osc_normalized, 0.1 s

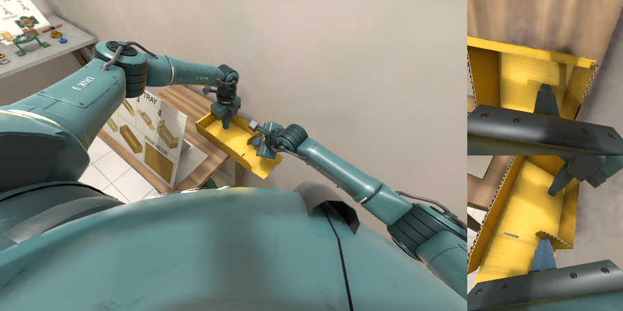R 504 103 34, 39 52 -76, 87 7 49, 0. L 555 246 15, -6 3 -100, 92 -39 -7, 0. Base. Head 22 56. Camera 92 26 554, 52 21 -83, 37 -93 0

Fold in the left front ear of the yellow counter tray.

[0.031, 0.043, -0.003, 0.040, 0.046, -0.097, 1.00, 0.000, 0.000, 0.000, 0.000, 0.000, 0.000, 1.00, 0.000, 0.000, 0.000, 0.000, 0.000]
